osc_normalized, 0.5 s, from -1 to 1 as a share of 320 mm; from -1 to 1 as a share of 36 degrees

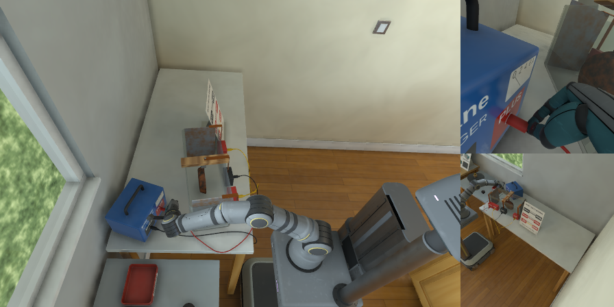R 628 -173 868, 42 -21 -88, -32 -94 7, 0, tips 11 39 102, 14 47 105, 5 38 53. Base. Camera 432 383 1906, -6 -65 -76, -100 2 7

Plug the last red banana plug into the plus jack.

[-0.014, 0.002, 0.004, 0.000, 0.000, 0.000, 0.80, -0.014, -0.129, 0.056, -0.025, 0.119, 0.060, 0.000, -0.003, 0.026, 0.000, 0.000, 0.000]
